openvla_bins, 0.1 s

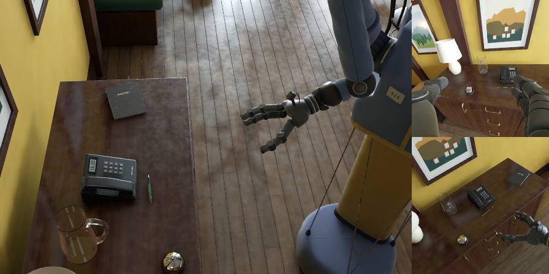R 162 -15 1498, -89 46 3, -27 -58 77, 139, tips 0 -81 177, 15 80 179, -15 80 179. Camera 1515, 2 -67 -74

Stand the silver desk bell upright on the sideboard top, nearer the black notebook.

119 142 132 132 125 123 207 128 130 128 128 124 128 128 124 128
